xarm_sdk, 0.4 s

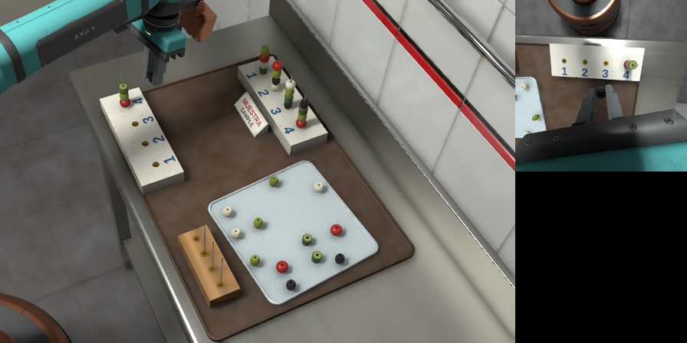R 652 17 169, -21 -1 -98, 0 100 -1, 17. Camera 109 -810 1132, 44 42 -79, 74 -67 5
arm.set_servo_cartesian([652.3, 17.2, 169.2, -179.6, -12.0, 179.9])
arm.set_gripper_position(131)

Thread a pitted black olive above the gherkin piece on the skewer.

arm.set_servo_cartesian([632.9, 88.1, 166.3, -180.1, -12.0, 179.9])
arm.set_gripper_position(120)
